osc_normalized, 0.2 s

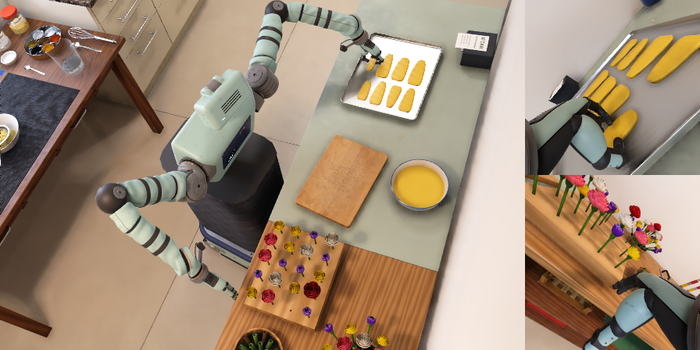R 338 -451 58, -5 0 -100, 100 0 -5, 81, tips 13 -10 103, 18 89 104, 3 90 105. L 352 639 10, 0 0 -100, -99 -12 0, 14, tips 14 -20 90, 15 -57 92, 5 -38 54. Base. Camera 962 -657 1672, -39 33 -86, 84 51 -18

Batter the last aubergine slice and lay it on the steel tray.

[0.000, 0.000, 0.000, 0.000, 0.000, 0.000, -1.00, 0.000, 0.000, 0.000, 0.000, 0.000, 0.000, 0.000, 0.000, 0.000, 0.000, 0.000, 0.000, 0.000, 0.000, 0.000, 0.71, 0.001, 0.009, 0.007, -0.004, -0.024, 0.010, 0.000, 0.000, 0.000, 0.000, 0.000, 0.000]
